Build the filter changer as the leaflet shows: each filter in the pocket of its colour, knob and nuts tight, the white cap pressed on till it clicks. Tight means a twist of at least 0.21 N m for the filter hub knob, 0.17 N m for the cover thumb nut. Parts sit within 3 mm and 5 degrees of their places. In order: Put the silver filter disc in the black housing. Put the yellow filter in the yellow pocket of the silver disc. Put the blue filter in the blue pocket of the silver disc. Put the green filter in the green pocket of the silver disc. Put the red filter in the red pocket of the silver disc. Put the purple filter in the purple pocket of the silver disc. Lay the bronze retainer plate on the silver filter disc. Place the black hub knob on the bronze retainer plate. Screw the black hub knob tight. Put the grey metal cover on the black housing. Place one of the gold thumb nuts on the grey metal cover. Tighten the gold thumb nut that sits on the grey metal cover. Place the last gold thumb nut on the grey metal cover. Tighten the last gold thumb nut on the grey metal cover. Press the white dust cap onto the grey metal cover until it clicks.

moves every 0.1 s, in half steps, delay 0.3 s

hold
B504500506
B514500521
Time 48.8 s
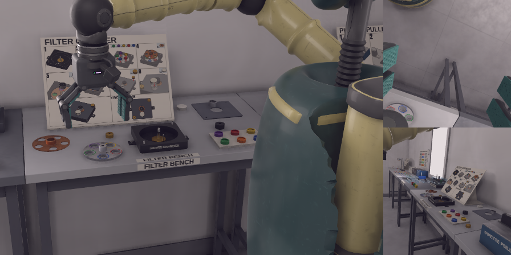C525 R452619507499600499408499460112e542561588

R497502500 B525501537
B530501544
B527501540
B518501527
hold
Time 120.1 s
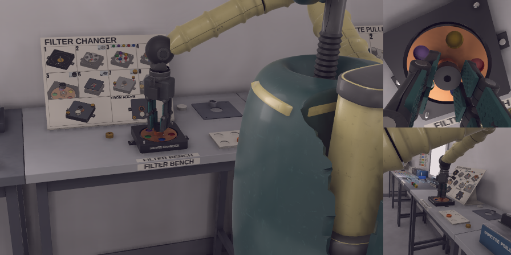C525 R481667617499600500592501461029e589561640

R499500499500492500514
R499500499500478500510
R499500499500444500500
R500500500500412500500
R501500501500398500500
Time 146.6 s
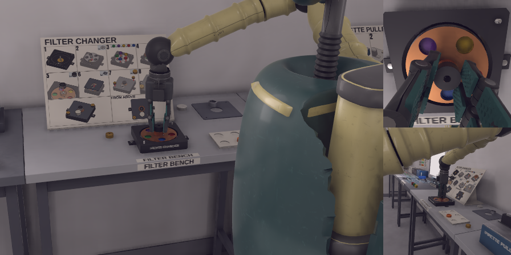C525 R481668617499600500600501494028e591569644

R499498499500514500500
R499498499500514500500
R499498499500514500500
R499498499500516500500
R499498499500516500500
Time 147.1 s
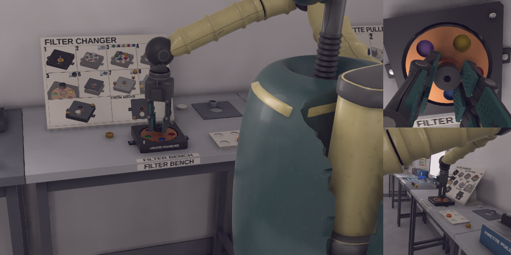C525 R481668617499600500599501484028e591568643

R499498499500514500500
R499498499500514500500
R500500500500498500500
hold
hold
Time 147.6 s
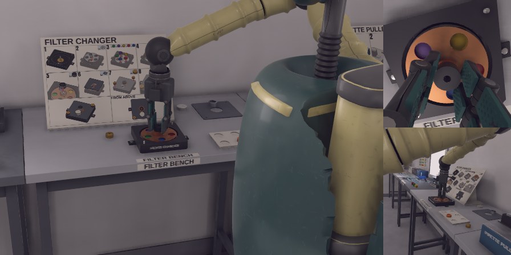C525 R481668617499600500597501475028e591566642

hold
hold
R499498499500500500515
R499498499500500500511
R500496500
R501494501500498500504
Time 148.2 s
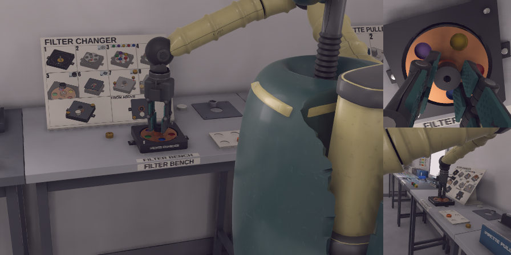C525 R481668617499600500597501477033e591566642

R504482504
R508470512500498500500
R520470534500492500500
R534482558500488500500
R546492577500484500500
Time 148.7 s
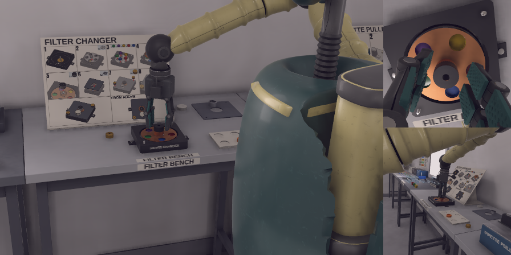C525 R482663619499600500598501479046e593565642

R552498585500482500500
R557500589500480500500e569528516
R555500591500480500500e567530515
R556500594500482500500e563528511
R555500591501482499500e557526509
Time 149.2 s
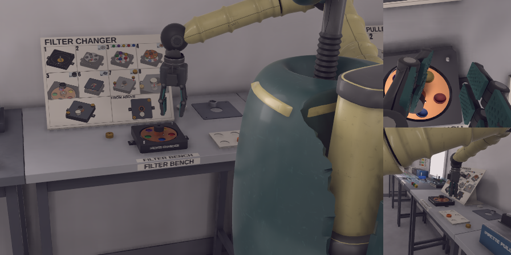C525 R496661642499600500600501495046e610569646

R555500591501480499500e554524506
R555500591501480499500
R555500591500482500500
R554500589500482500500
R554500589501482499500
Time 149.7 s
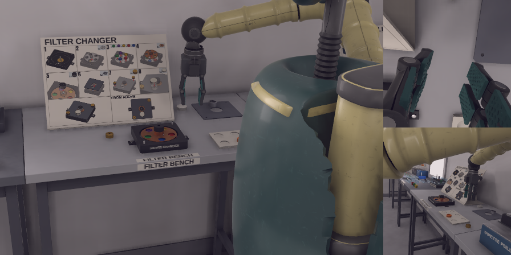C525 R511661667499600500599501513046e626576648

R552502588503482500500
R545506578503484500500
R537512563500490500500
R523520540
R511526518501498499500
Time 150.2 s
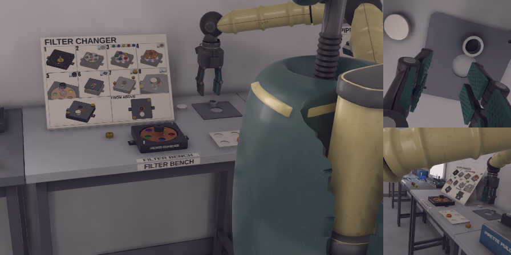C525 R524662689499600500596501528046e636582649

R502518504
R499504499
hold
hold
R497514500
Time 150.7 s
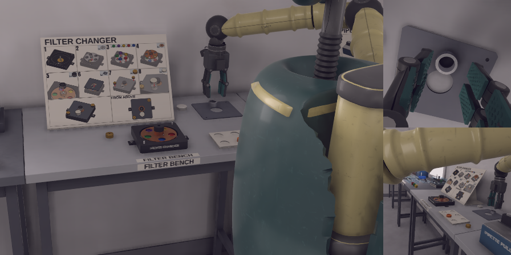C525 R527667694499600500595501530046e637585649

R496530502
R496538502501500501500e499522507
R497536500
R500530500
R499520499
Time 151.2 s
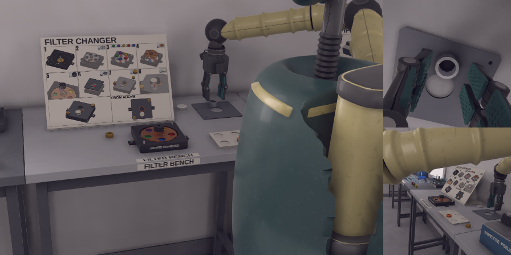C525 R527672695499600500595501530046e636587650

R499510499
hold
hold
R500498500500502500469
hold
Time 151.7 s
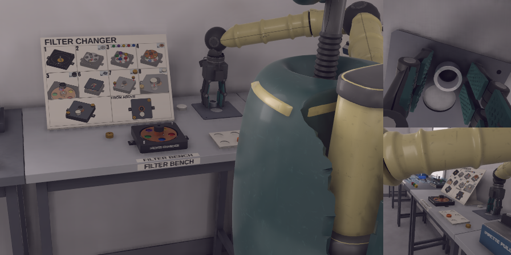C525 R527677695499600501595501530046e636589651

R500498497500500500500
R500500497
hold
hold
hold
hold
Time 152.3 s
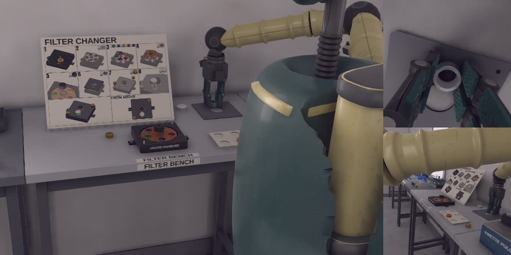C525 R527677695499600501595501530029e636589651

R500500500
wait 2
R500484500
R500466500
R500444497
R495430490
R486430468
R472440442
R461466421
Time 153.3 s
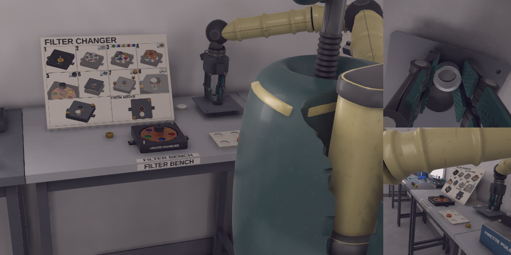C525 R526664693498600501595501530029e637585649

R453486412499496499500
R458498416499482499500e477494501
R464498427499464499500
R469498439497444500500
R472498448497432500500
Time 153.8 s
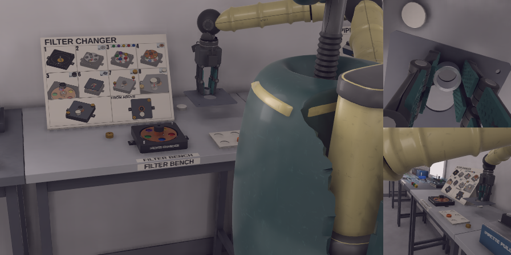C525 R517658674499600501594500535029e633578648

R475500450497426500500
R476500452499426501500
R475498450499424501500
R473498449499424499500
R473498449499426499500e475512507
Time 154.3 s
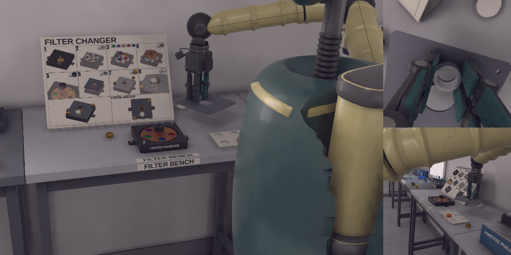C525 R510658659499600500555500583029e628579649

R475500450500426500500e478514507
R476498452500426500500e479510505
R476498452499428499500
R475498450499426499500
R475500450500426500500
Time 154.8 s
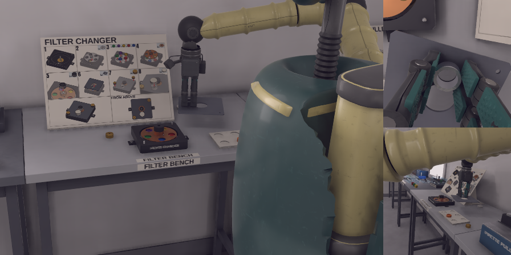C525 R502658644499600500480500598029e622582650

R475498450499426501500
R475498450499426499500
R476498452500426500500e469514504
R475500450500426500500
R476500452500426500500
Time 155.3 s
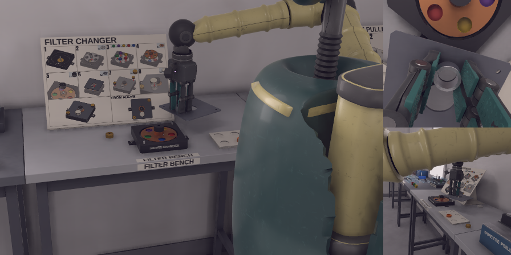C525 R495658631500600500421500561029e614583651

R475498450500426500500
R475498450500426500500
R476498452500430500500
R475502450497446500500
R473506449499464501500e460512499
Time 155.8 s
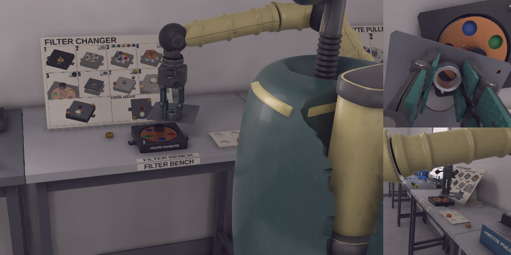C525 R489658619499600500400499502029e605586651

R480514460500482500500
R489518476
R497512492
R499504499
hold
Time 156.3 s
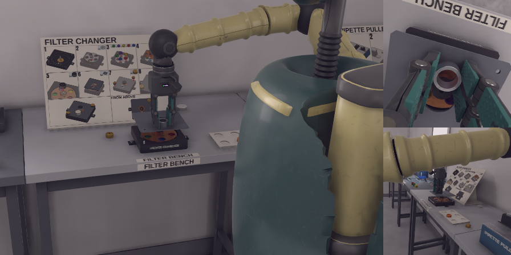C525 R484661608500600500404500472029e595588651

R500498500501498501500
hold
hold
hold
R499502499
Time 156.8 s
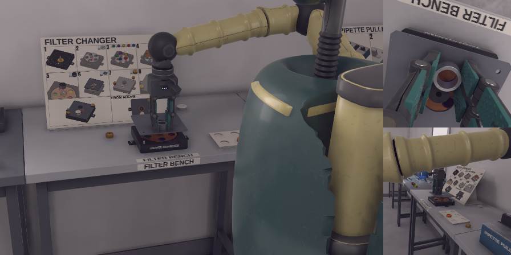C525 R484662608499600500404499471029e596588651

R500506500
R501508499
R501506499
R500506500
R500506500
R500508500
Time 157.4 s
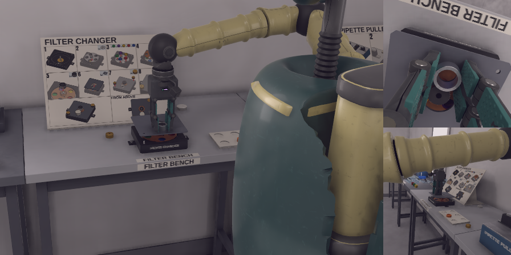C525 R484663608499600500404499472029e595589651

R500508500
R500508500
R500508500
R499508499
R500508497
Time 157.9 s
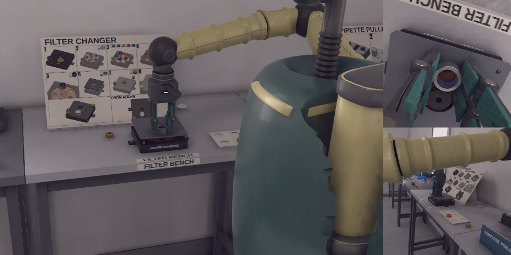C525 R484666608499600500404499472029e595590652

R501508499
R500508500
R500508500
R500508500
R500508500
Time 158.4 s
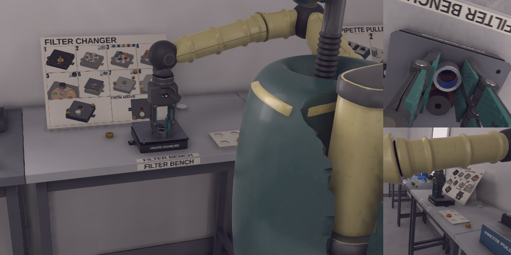C525 R484669608499600500404499472029e595591652

R500508500
hold
R500498500
hold
hold
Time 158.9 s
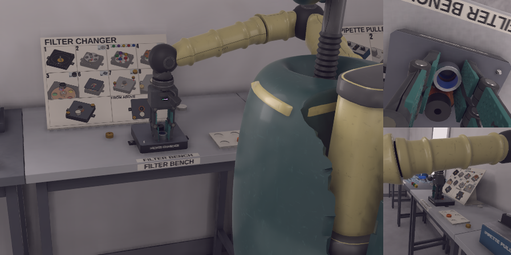C525 R484670608499600500404499471029e595592652

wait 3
R499498499500500500514
R499498499500500500507
R500496500
R501494499
R500484500
R494470500501500499504
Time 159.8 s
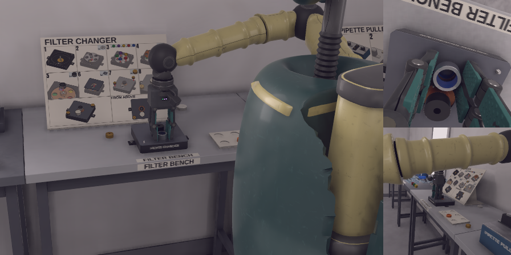C525 R484670608499600500404499471036e595592652

R478462507500504500500
R457466512500510500500
R435480522500514500500
R418492525500518500500
R409498529500518500500
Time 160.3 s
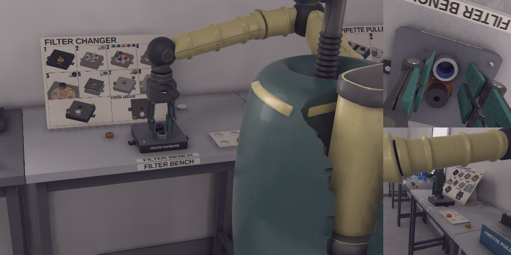C525 R479663609499600500403499475041e591588651

R407500529501518501500
R408500527501520501500
R414502527501518501500
R425508524501516501500
R440514519503512503500
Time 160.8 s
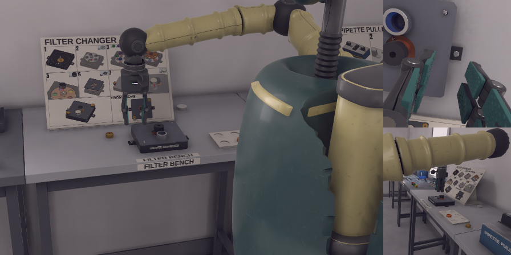C525 R458662616500600500401500490040e572588646

R462522512503506503500
R485526505501502501500
R496520502
hold
hold
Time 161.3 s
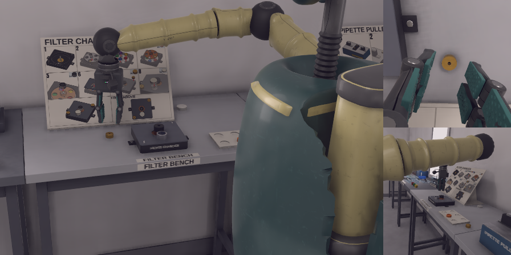C525 R442665621500600500400500501041e560592642

hold
R500514500
R500530500
R500540500e497530506
R500538500e500526506
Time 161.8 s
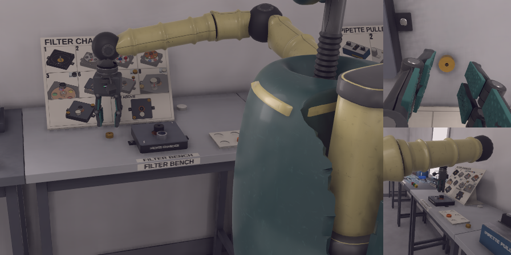C525 R442667621499600500400499501040e560593642

R500532500
R499520499
hold
hold
R501500501500500500475
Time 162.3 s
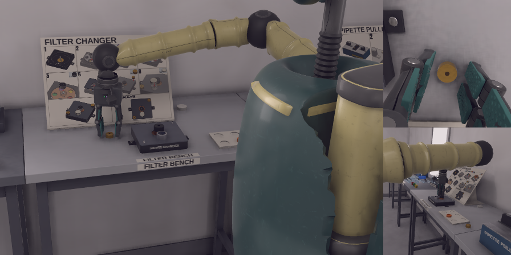C525 R442677621499600500400499501041e559598643

hold
hold
hold
hold
R499500499500500500493
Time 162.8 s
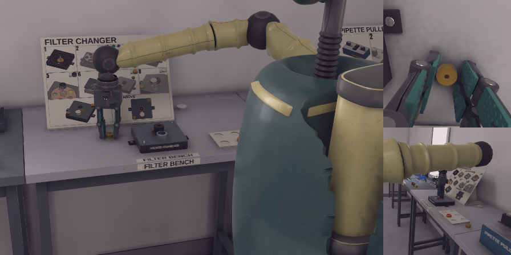C525 R442677621499600500400499501021e559598643

hold
R501500499500500500504
hold
R500500500
hold
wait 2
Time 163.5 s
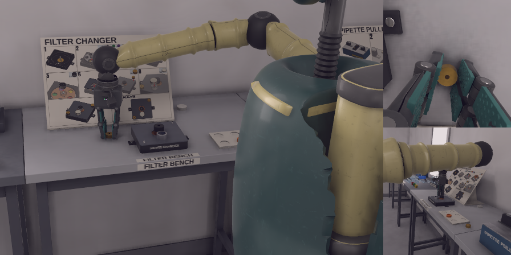C525 R442677621499600500400499501021e559598643

R500484500
R500466500
R504446501500492500500
R513434504500478500500
R539440511500456500500
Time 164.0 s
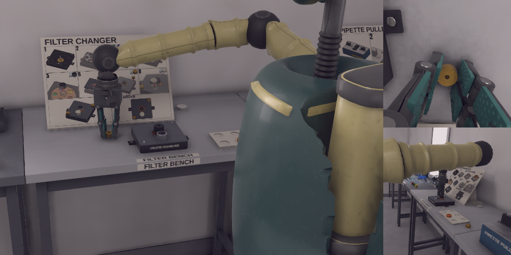C525 R442672621499600500400499500021e559597643

R569456519500436500500
R586474527499426499500
R593492528499424499500
R596502528500424497500
R598502529500424497500
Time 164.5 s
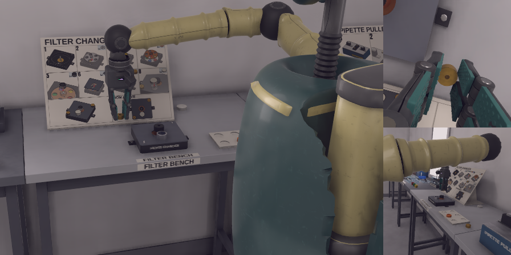C525 R457660626498600501413499450021e574591647

R595500529499426499500e596520522
R592502527499428499500e594524518
R583510524500436497500
R567518518500448497500
R540526512499470499500
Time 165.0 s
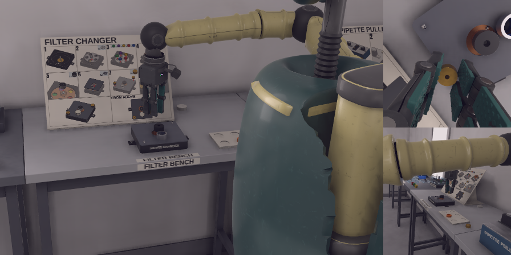C525 R481661633498600500460500409021e600596654

R517530505500490500500
R504520501
hold
hold
hold
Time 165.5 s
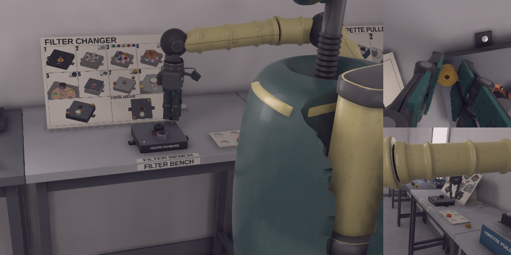C525 R491667636499600500483500401021e610600655

R499502499
R500504497
R500506497
R500508500
R500508500
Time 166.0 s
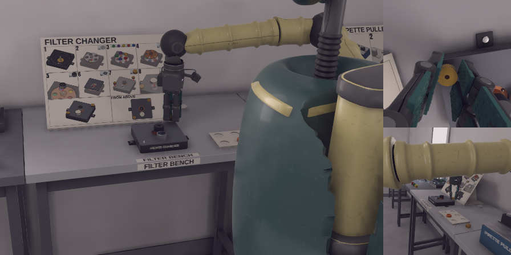C525 R491667636499600500483500401021e610600655

R500508500
R499506499
R500500500
hold
hold
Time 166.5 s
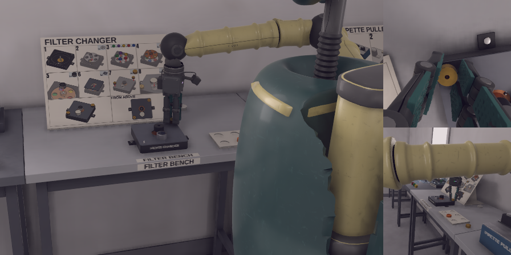C525 R491669636499600500483500401021e610600655

hold
R499498499
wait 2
R499500499500508500500
R499500499500524500500
R499500499500552500500
R499500499500580500500
R499500499500598500500e499492499
R499500499500602500500
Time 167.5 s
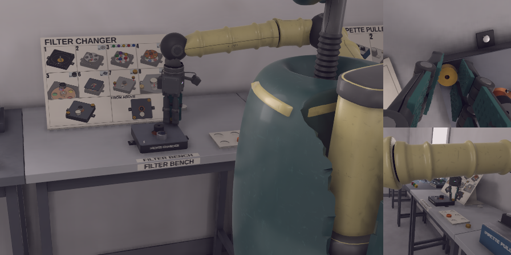C525 R491669636499600501464500407021e610599655

R499500499499602501500
R499500499499602501500
R499500499500604500500
R499500499500604500500e501490499
R499500499501604501500
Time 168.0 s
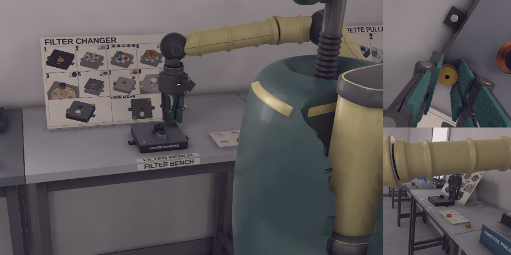C525 R491669636499600500403499475021e609596654

R499500499501602501500
R499500499499602501500
R499500499499602501500e500488497
R499500499501602501500
R499500499500602500500
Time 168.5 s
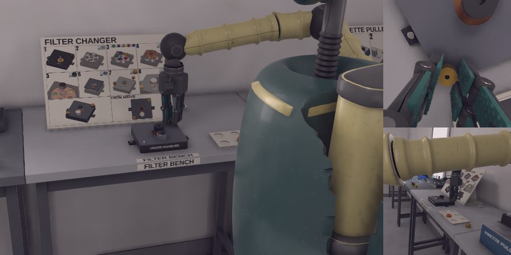C525 R491669636499600501418499558021e609591653

R499500499500604500500
R499500499501602501500e497484494
R499500499501602501500
R499500499500602500500
R499500499500602500500
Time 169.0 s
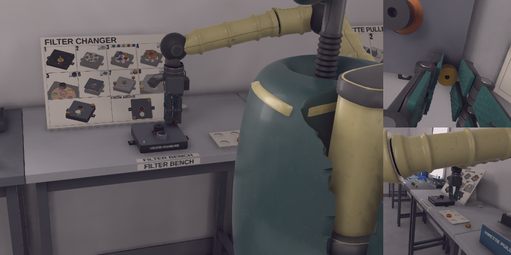C525 R491669636499600500511500599021e608586652

R499500499500602500500e497480494
R499500499500604500500
R499500499500602500500
R499500499500602500500
R499500499500602500500e494478492
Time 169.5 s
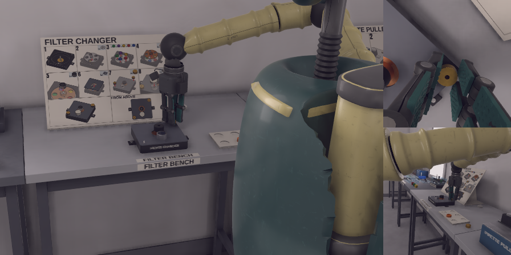C525 R491669636499600500589501546021e607580650

R499500499500602500500
R499500499500584500500
R499500499500542500500
hold
hold
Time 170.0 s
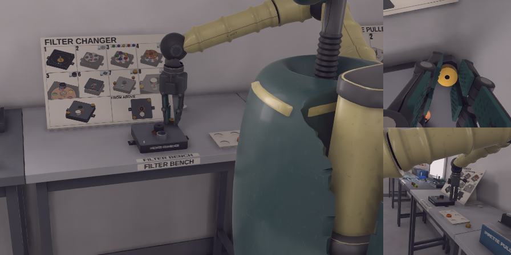C525 R491669636499600500593501464021e605574647

R499500499501492501514
R499500499501478501510
R500500500500444500500e506522508
R500500500499412499500
R500500500500398500500
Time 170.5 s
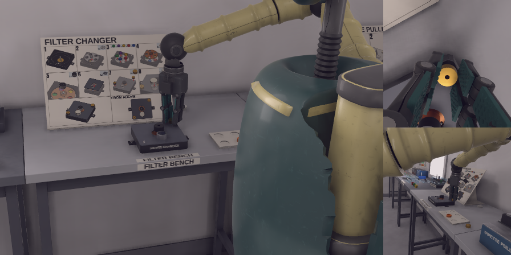C525 R491669636499600501591501458033e605573647

R500500500500396500500
R500500500500396500500e505528510
R500500500500394500500
R500500500500394500500
R500500497500396500500e503526508
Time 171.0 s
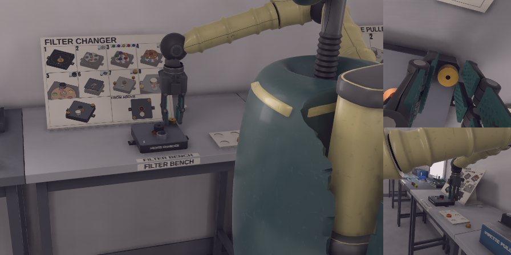C525 R491669636499600500587501549032e607581650

R499500499500400500500
R500500500500400500500
R500500500500400500500
R500500500500398500500e503522506
R500500500500398500500
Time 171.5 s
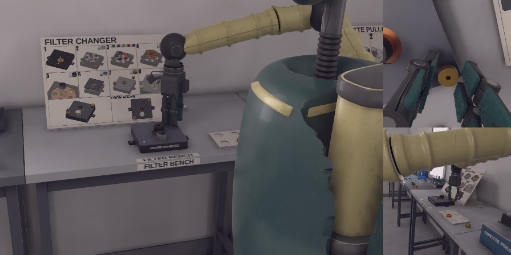C525 R491669636499600500519500598032e608587652

R500500500500400500500
R499498499500402500500
R499500499501400499500e503520506
R500502500501398499500
R500502500500398500500
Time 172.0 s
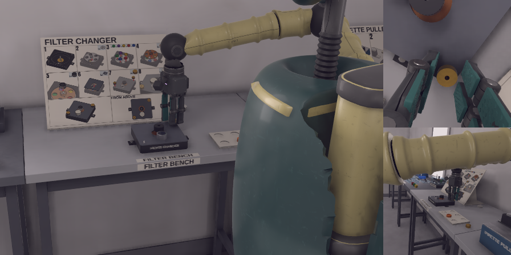C525 R491669636499600500424499565032e609591653

R500498500500400500500
R500498497500400500500e504518504
R499500499500400500500
R500502500500418500487
R500500500500464500500
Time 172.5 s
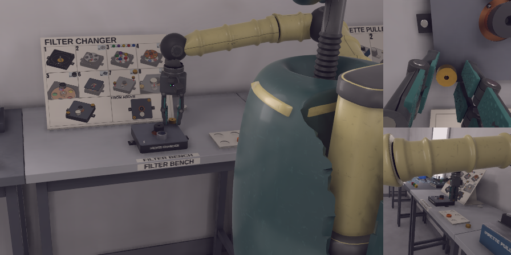C525 R491669636499600500403499476032e610596654

R500500500500514500500
R499498499500562500500
R499498499500590500500e497488497
R499498499500600500500
R499498499500602500500
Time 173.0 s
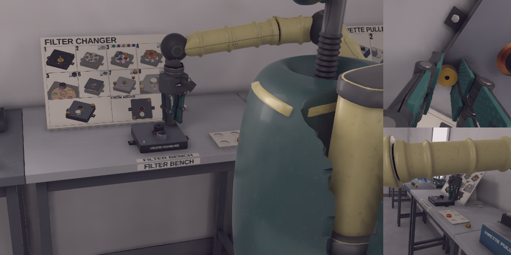C525 R491669636499600500411499454022e610596654

R499498499500600500500e497488497
R499498499500602500500
R499498499500600500500
R499498499500600500500e500486497
R499498499501602501500
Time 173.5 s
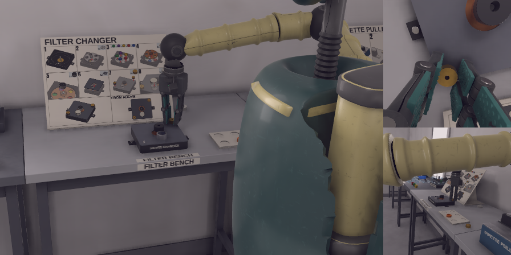C525 R491669636499600500411499545022e609593654

R499498499501600501500
R499498499500602500500
R499498499500600500500e498484496
R499498499501600501500
R499498499501600501500
